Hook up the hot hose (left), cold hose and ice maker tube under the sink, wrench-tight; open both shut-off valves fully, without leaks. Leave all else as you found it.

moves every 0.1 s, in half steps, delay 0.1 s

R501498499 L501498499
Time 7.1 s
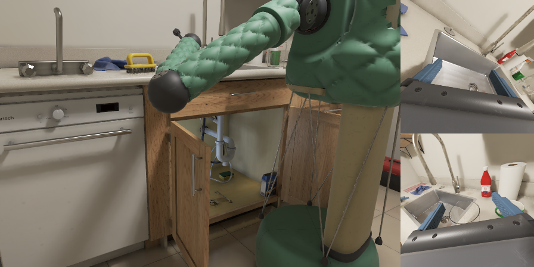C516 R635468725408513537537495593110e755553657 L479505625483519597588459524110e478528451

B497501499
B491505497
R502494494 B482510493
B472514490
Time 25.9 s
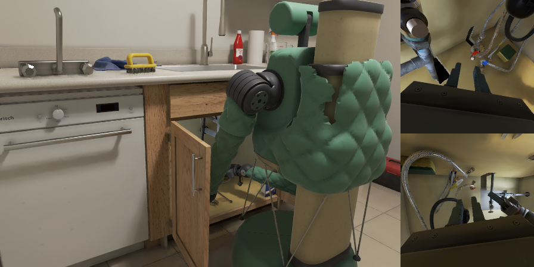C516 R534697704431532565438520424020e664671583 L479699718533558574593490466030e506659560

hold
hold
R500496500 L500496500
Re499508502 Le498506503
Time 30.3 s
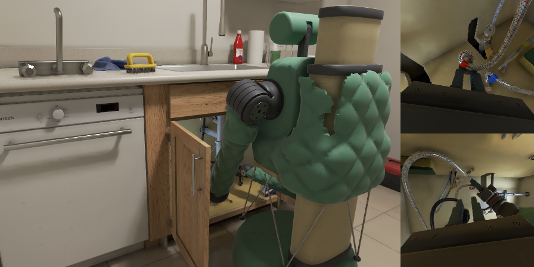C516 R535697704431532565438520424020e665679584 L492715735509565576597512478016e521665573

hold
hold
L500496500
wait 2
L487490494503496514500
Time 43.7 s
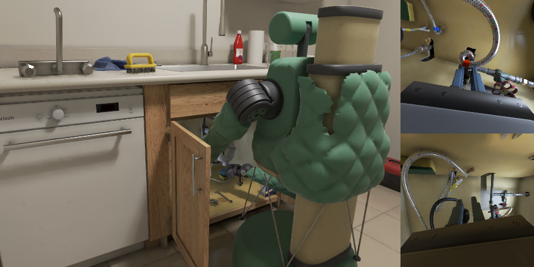C516 R535697704431532565438520424020e665679584 L463680717515598512415519451016e490643591

hold
hold
hold
hold
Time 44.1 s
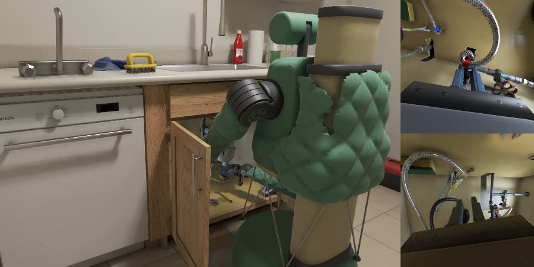C516 R535697704431532565438520424020e665679583 L463680717515598512415519451016e490643591

hold
hold
hold
hold
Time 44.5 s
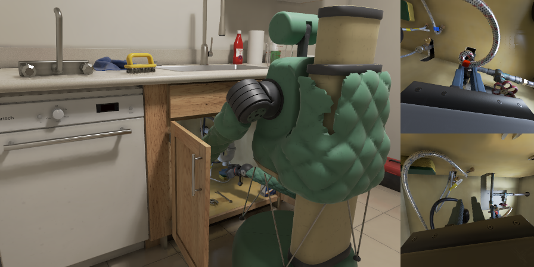C516 R535697704431532565438520424020e665679583 L463680717515598513415519451016e490643591

hold
hold
hold
hold
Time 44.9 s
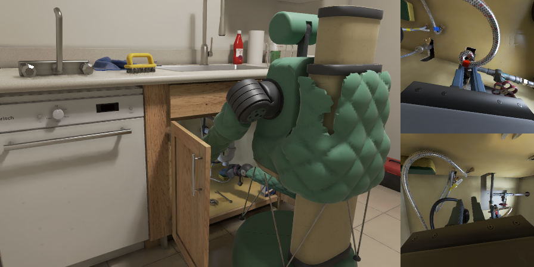C516 R535697704431532565438520424020e665679583 L463680717515598513415519451016e490643591

hold
hold
hold
hold
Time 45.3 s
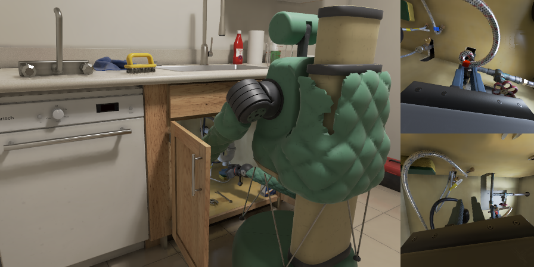C516 R535697704431532565438520424020e665679583 L463680717515598513415519451016e490643591

hold
hold
hold
hold
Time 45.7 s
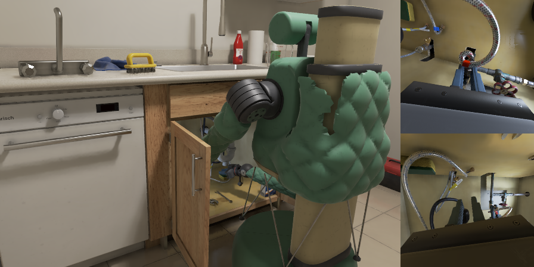C516 R535697704431532565438520424020e665679583 L463680717515598513415519451016e490643591

hold
hold
hold
hold
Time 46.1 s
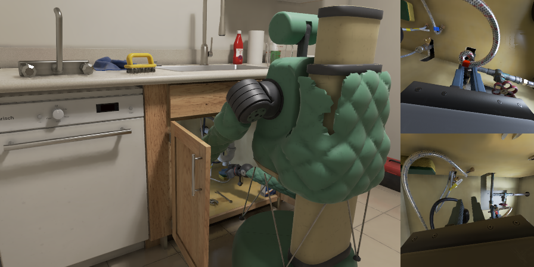C516 R535697704431532565438520424020e665679583 L463680717515598513415519451016e490643591

hold
hold
hold
hold
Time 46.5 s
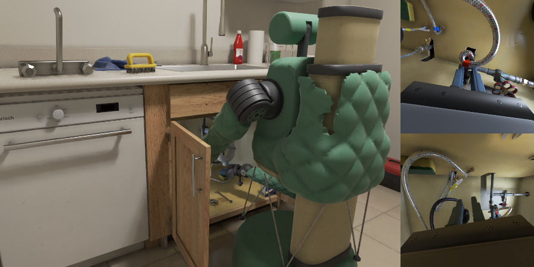C516 R535697704431532565438520424020e665679583 L463680717515598513415519451016e490643591

hold
hold
hold
hold
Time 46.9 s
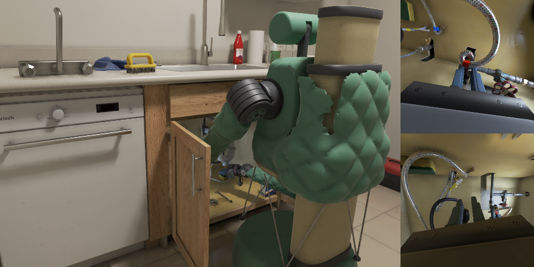C516 R535697704431532565438520424020e665679583 L463680717515598513415519451016e490643591

hold
hold
hold
hold
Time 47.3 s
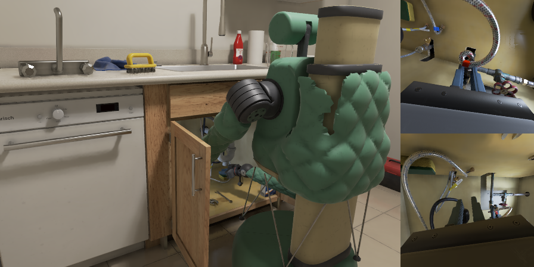C516 R535697704431532565438520424020e665679583 L463680717515598513415519451016e490643591

hold
hold
hold
hold
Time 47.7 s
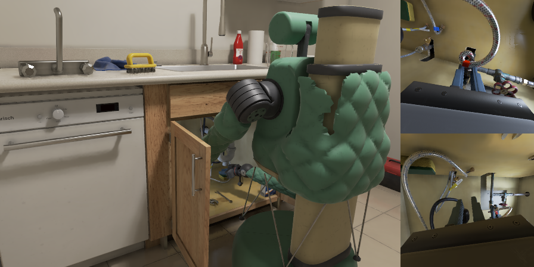C516 R535697704431532565438520424020e665679583 L463680717515598513415519451016e490643591

hold
hold
hold
hold
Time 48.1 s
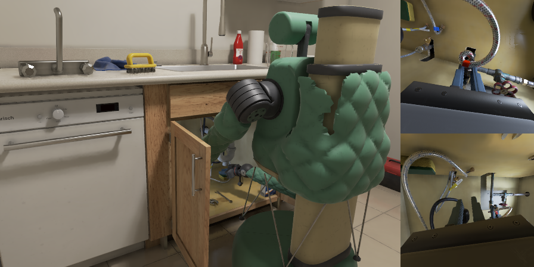C516 R535697704431532565438520424020e665679583 L463680717515598513415519451016e490643591

hold
hold
hold
hold
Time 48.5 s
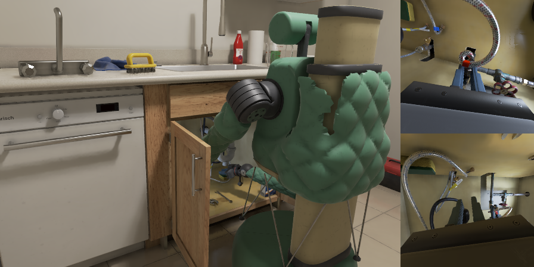C516 R535697704431532565438520424020e665679583 L463680717515598513415519451016e490643591

L502496497485498524500
L499496497470498549500
L498494499464498560500
L498494499464496555510
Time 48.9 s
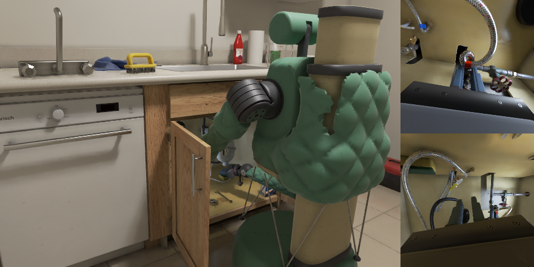C516 R535697704431532565438520424020e665679583 L463680717491600498414491450016e489641593

L500494500479496534509
L503496499
L501498498501500498500
L501498498504500490500
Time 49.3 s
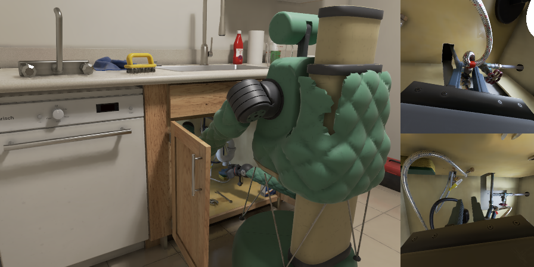C516 R534697704431532565438520424020e665679583 L462679717471595485419468451025e489635600

L503498499515500467500
L507500500529500441500
L509500501544500417500
L511498502555500407500
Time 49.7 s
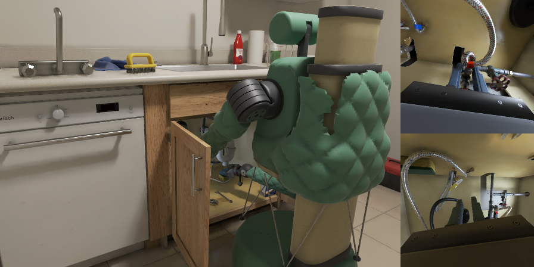C516 R535697704431532565438520424020e665679584 L464680717500600499414500449025e490639596

L508496502556500412500
L505494503549498427484
L503494502532498456500
L503496499509500489500
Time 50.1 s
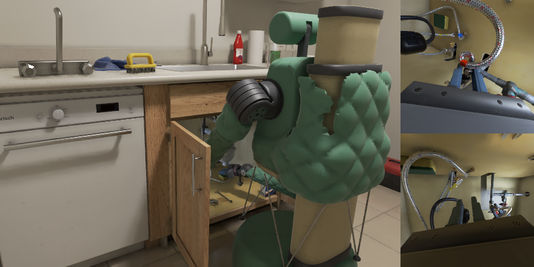C516 R535697704431532565438520424020e665679584 L465679718553578533433562460017e494647589

L501498498485500528500
L498500496466498559500
L496500495451498580500
L494500494444496592500
